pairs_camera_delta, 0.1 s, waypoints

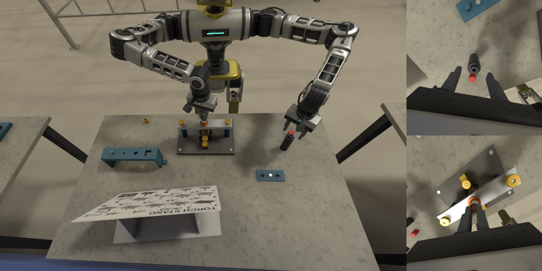R 2 -83 794, 7 54 84, -92 -29 26, 12. L 377 -14 768, 6 54 84, -74 -54 41, 57. Base. Camera 800, -7 -54 -84

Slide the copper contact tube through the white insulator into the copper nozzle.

R: position x=+1 y=+3 z=+4 rotation rx=-0.2 ry=+0.4 rz=+0.1 grip=-12 | L: position x=-1 y=+0 z=+0 rotation rx=+0.0 ry=+0.2 rz=+0.2 | base forward=+0 left=+0 turn_left=+0.0
